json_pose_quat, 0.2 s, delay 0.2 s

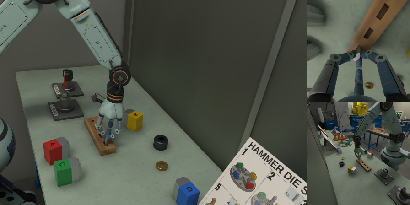R 401 -105 68, -13 -2 -99, 98 12 -13, 6, tips 0 -12 146, 9 6 145, -9 6 146. Base. Camera 178 -982 728, 36 80 -49, 93 -35 11
{"arm": {"position": [0.401, -0.105, 0.068], "rotation": [0.043, -0.663, -0.746, 0.050], "gripper": 0.006, "thumb": [0.000, -0.012, 0.146], "index": [0.009, 0.006, 0.145], "middle": [-0.009, 0.006, 0.146]}, "base": [0.000, 0.000, 0.000]}

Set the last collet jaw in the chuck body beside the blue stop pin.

{"arm": {"position": [0.387, -0.072, 0.151], "rotation": [0.040, -0.580, -0.812, 0.056], "gripper": 0.000, "thumb": [0.000, -0.002, 0.141], "index": [0.005, -0.001, 0.141], "middle": [-0.002, -0.002, 0.141]}}
